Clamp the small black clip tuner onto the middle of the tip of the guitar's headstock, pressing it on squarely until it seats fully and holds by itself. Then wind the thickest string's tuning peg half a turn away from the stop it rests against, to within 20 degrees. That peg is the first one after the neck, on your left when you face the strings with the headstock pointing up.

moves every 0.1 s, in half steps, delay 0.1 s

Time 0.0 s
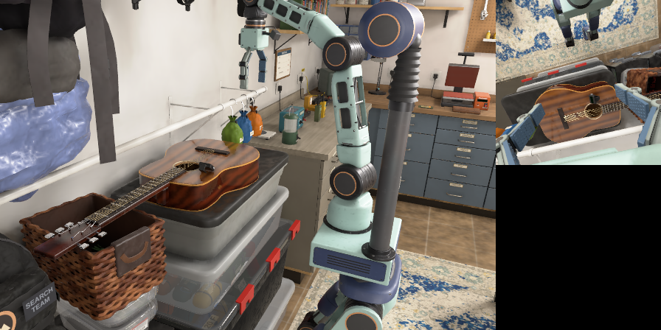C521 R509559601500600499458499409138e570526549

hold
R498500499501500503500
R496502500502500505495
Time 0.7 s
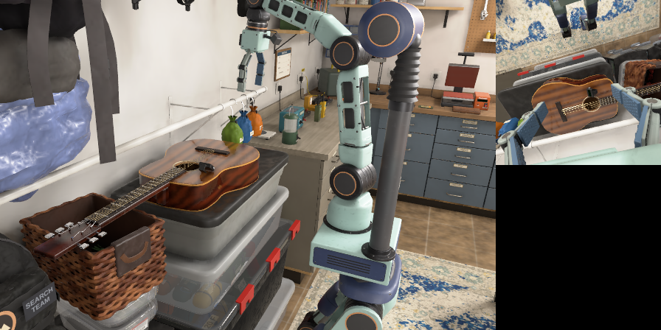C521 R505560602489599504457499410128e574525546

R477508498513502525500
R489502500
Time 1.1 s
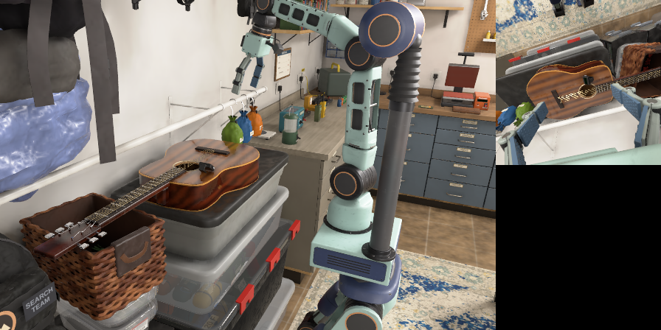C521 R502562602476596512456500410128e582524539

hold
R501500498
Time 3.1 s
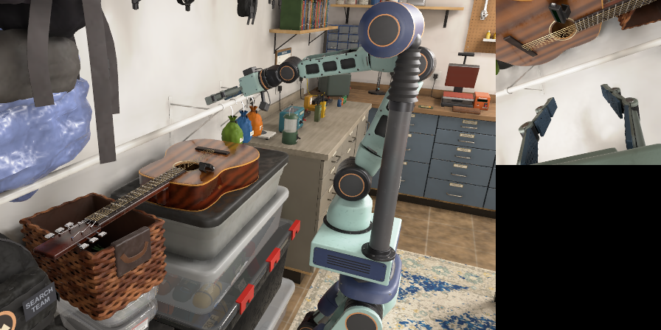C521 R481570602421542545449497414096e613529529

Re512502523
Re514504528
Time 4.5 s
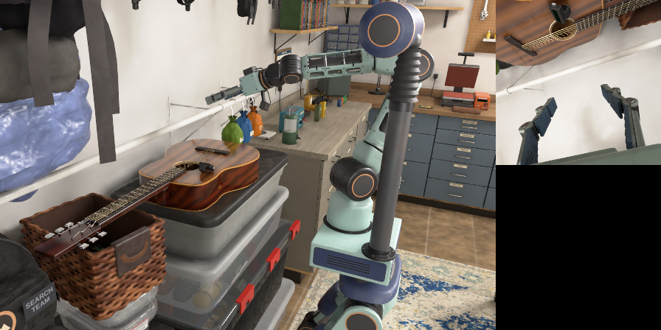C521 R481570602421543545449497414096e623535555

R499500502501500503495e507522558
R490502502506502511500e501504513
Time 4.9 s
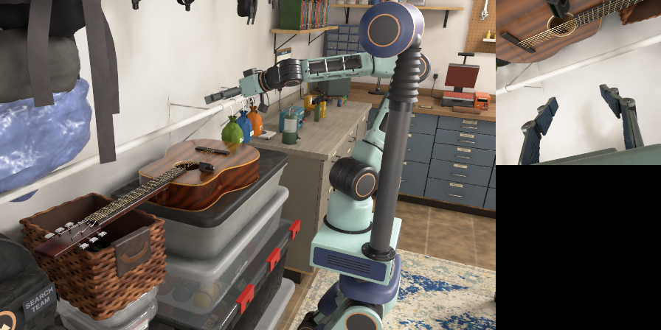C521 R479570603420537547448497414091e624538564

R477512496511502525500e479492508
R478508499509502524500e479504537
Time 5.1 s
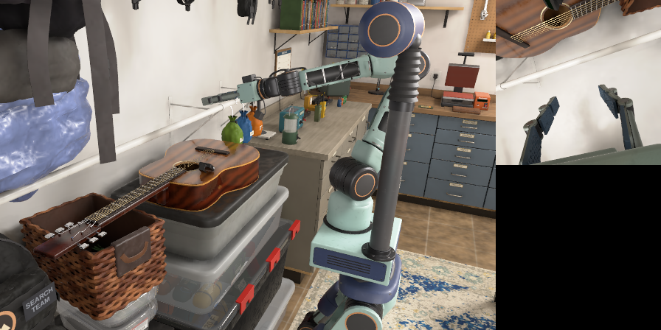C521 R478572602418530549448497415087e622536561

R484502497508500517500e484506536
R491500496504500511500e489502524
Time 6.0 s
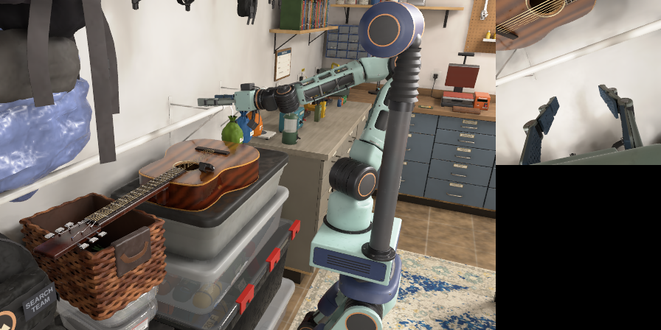C521 R474573602415515551448495415087e618536568

R500530500e501530498
R500538500e500536500
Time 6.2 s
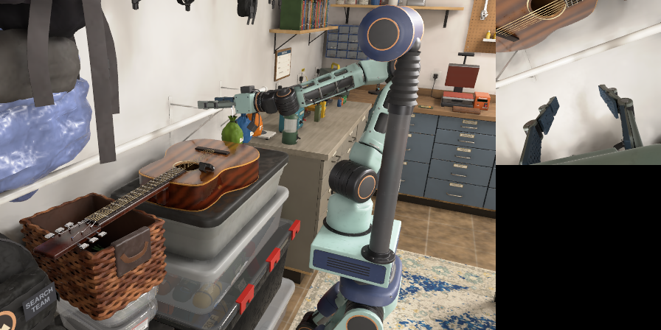C521 R474576602415515551448495415087e618538568

R500548500e498540504
R499548502e498542505
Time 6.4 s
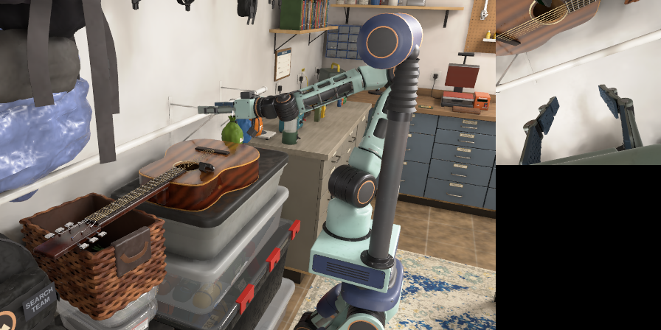C521 R474581602415515551448495415087e618542568

R500546500e498542504
R500544500e500542500
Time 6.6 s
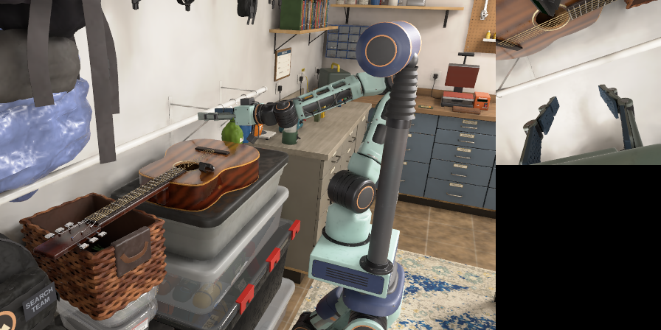C521 R474586602415515551448495415087e618547568

R500540500e501540498
R500540500e500540500
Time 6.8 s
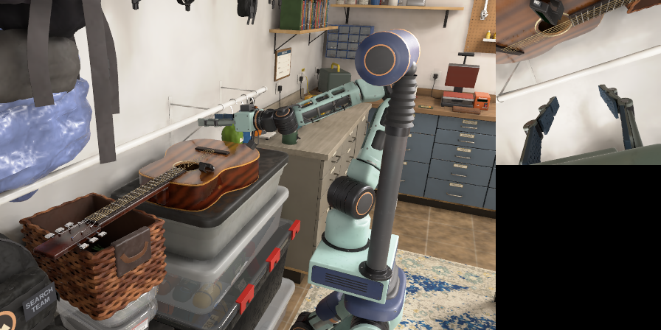C521 R474591602415515551448495415087e618552569

R500538500e500540500
R500540500e500540500
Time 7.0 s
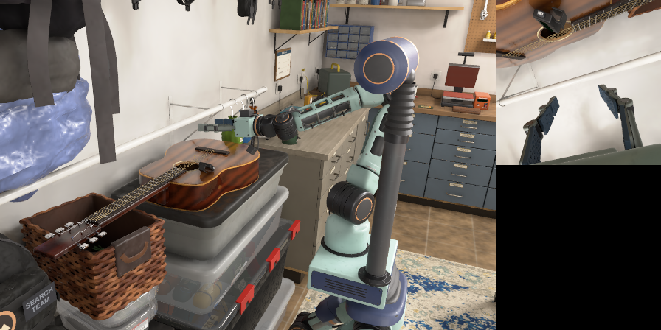C521 R474594602415515551448495415087e618556569

R500538500e501540498
R500540500e501540498
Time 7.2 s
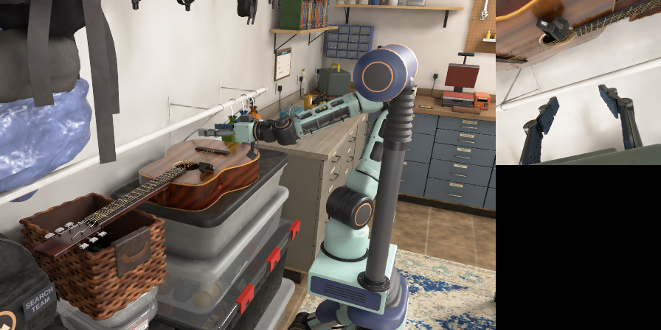C521 R474600602415515551448495415087e618560569

R500542500e500540500
R500542500e500540500
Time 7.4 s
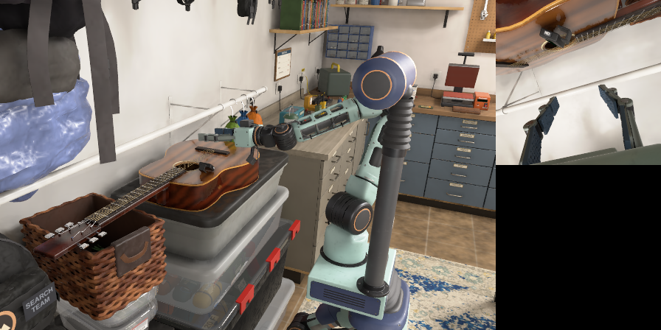C521 R474604602415515551448495415087e618565569

R500540500e500540500
R500538500e501540498
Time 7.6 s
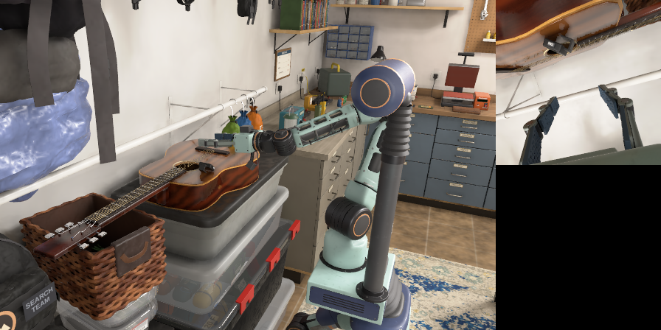C521 R474609602415515551448495415087e618569569

R500538500e501540498
R500538500e500540500
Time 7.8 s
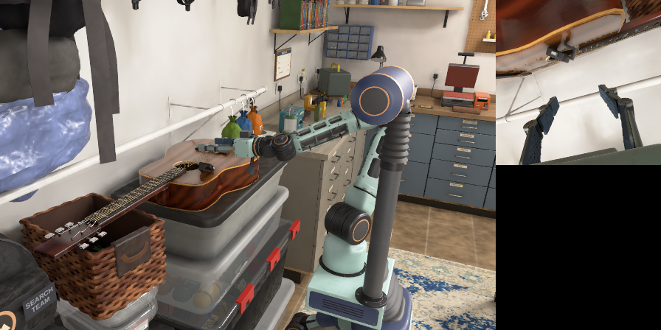C521 R474612602415515551448495415087e618574569

R500538500e500538500
R500538500e501538498
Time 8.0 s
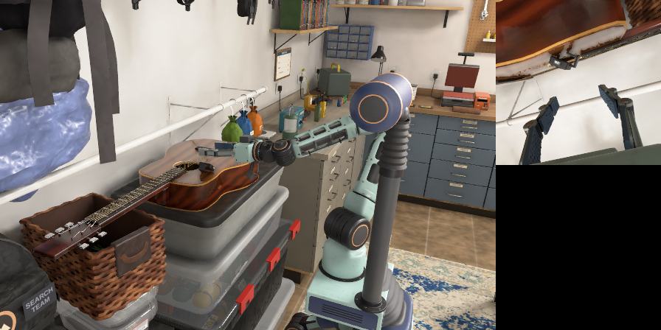C521 R474617602415515551448495415087e618578569

R500530500e502538495
R500520500e502532495
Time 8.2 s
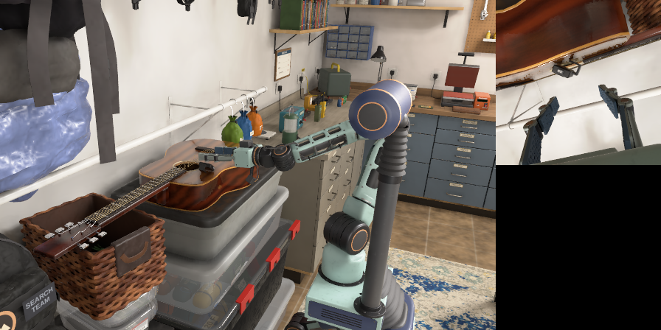C521 R474621602415515551448495415087e618582568

Re502516496
R500502500
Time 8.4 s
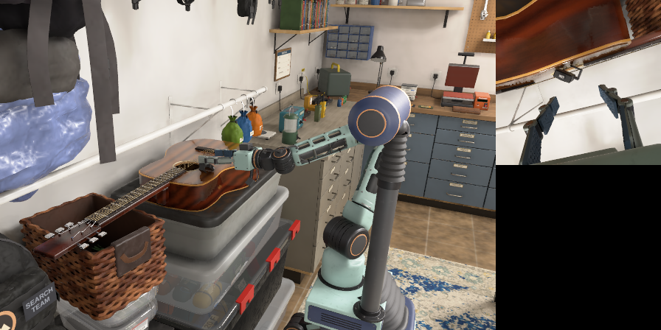C521 R474623602415515551448495415087e618586568

hold
R500502500
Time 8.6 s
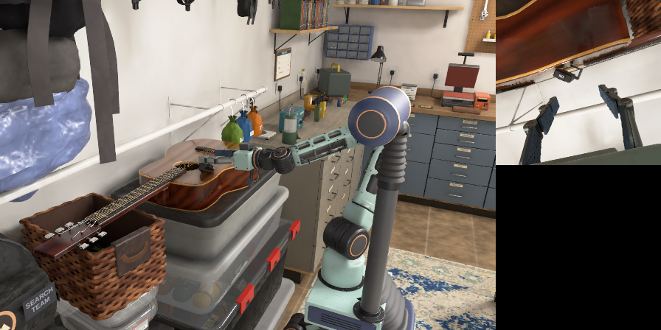C521 R474623602415515551448495415087e618586568

hold
R500502500500500500496
R498506504500498500500
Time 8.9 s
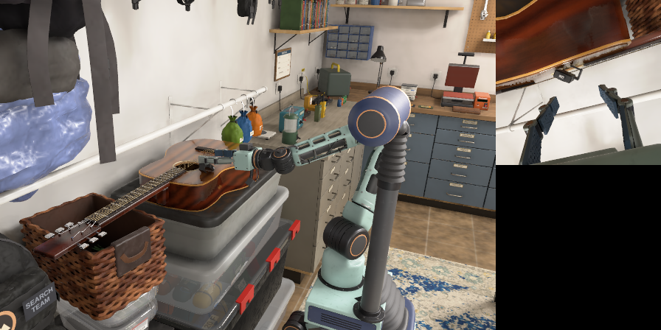C521 R474623602415515551448495415087e618586568

R498514505500494500490
R496524509500490500500
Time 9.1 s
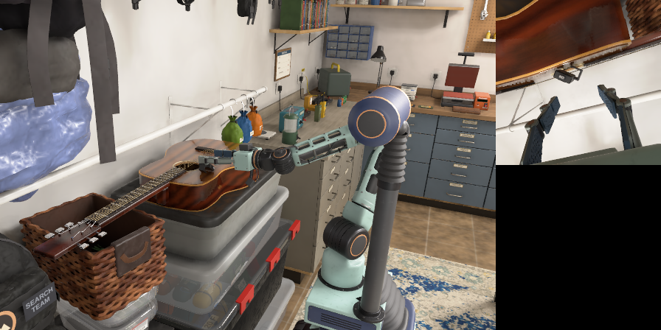C521 R474623602415515550449495414083e618587568

R495532511498488499494
R496538509498490499500
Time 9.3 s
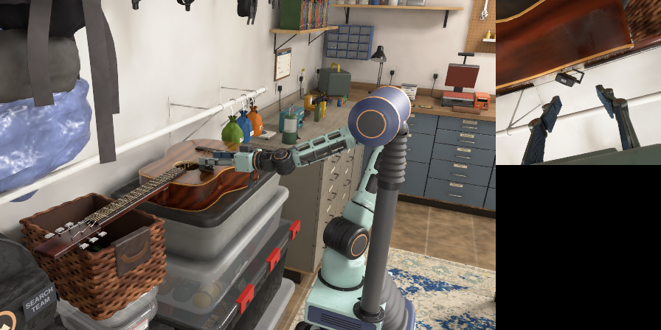C521 R474626603413515547452495413076e619588572

R498538504
R497532501500498500500
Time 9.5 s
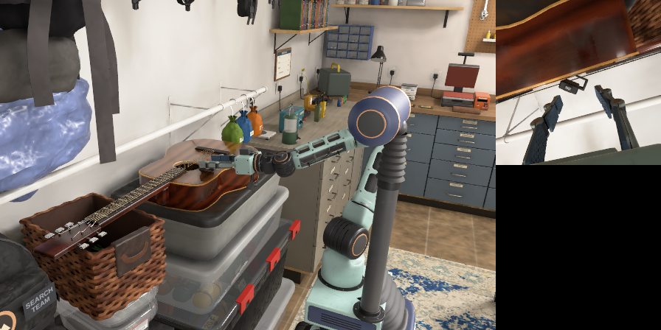C521 R473629604411516544455494411071e619591576

R499522502
hold
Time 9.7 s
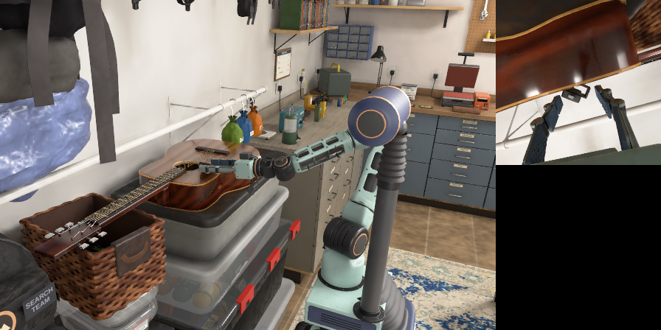C521 R473633604411516543456495410071e618592580

R501502498500500500497
R501502498500500500474
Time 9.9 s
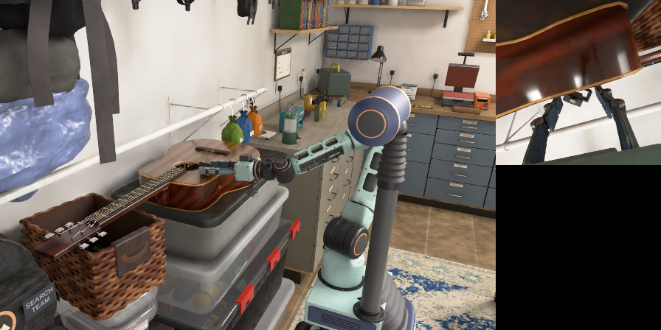C521 R473634604411516543456494410071e618593581

R500502500
hold
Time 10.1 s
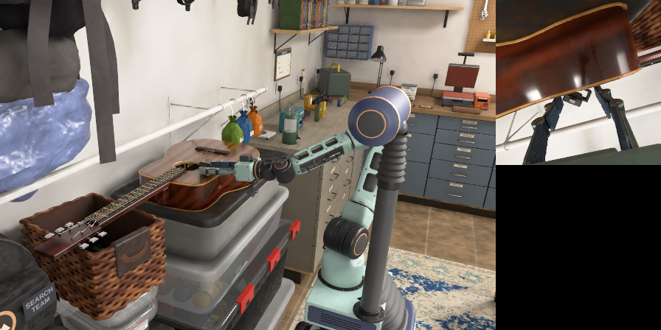C521 R473635604411516543456495410065e618593581

hold
hold
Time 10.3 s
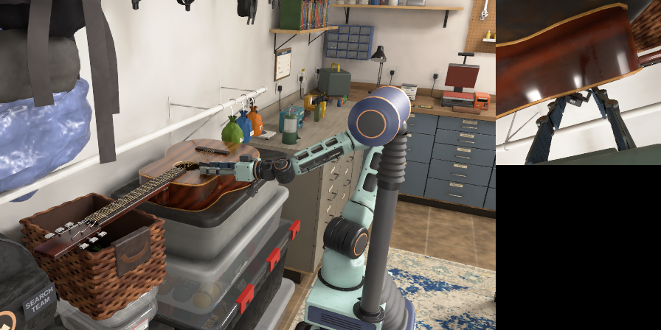C521 R473635604411516543456495410058e618593581

hold
hold
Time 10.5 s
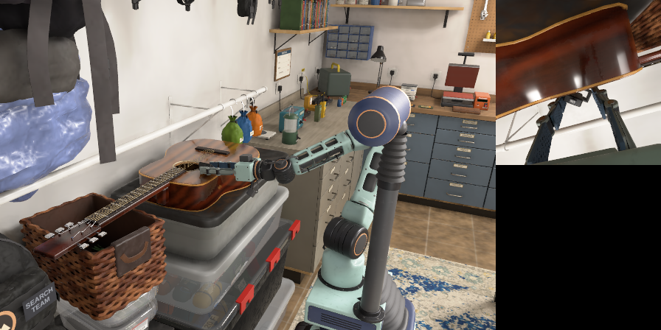C521 R473635604411516543456495410057e618593581

hold
R500498500
R500490500
R500482500
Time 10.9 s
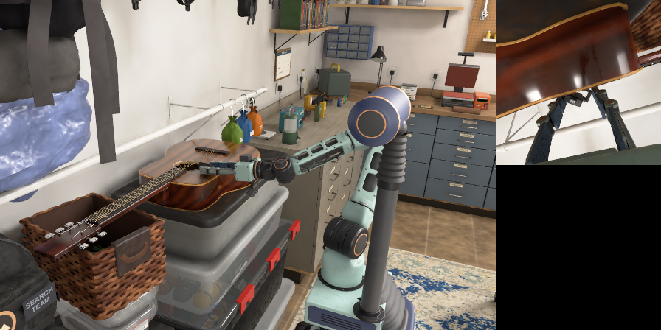C521 R473634604411516543456494410057e618593581

R500470500
R500462500e508484462
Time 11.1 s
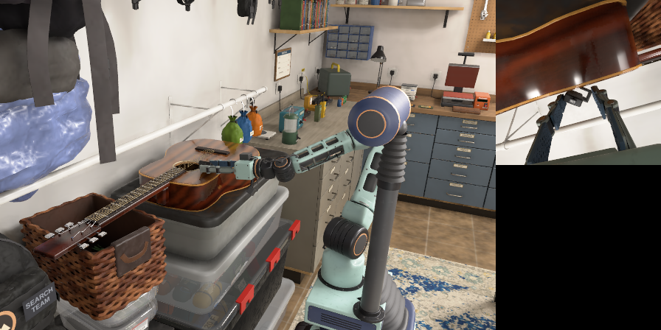C521 R473633604411516543456494410057e619593580

R500470500e505486469
Re502496490
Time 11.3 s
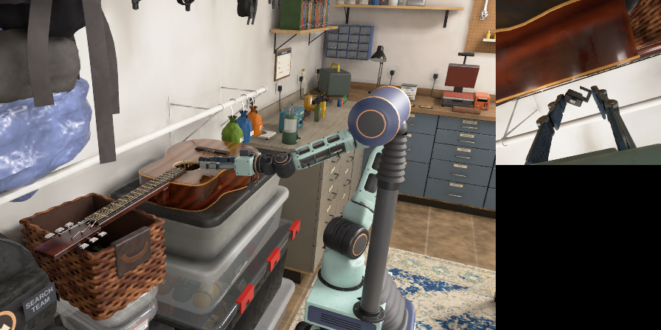C521 R473629604411516543456494410057e620591576

hold
hold
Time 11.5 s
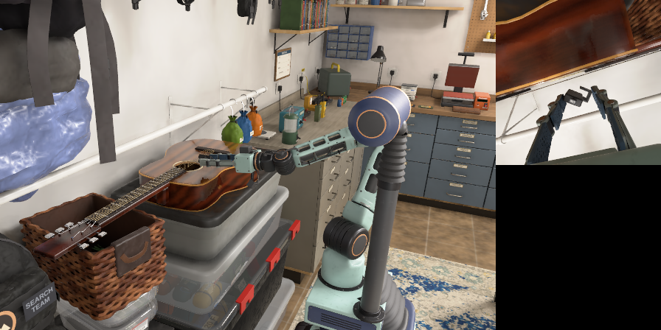C521 R473627604411516543456494410057e620590574

hold
Re497492488
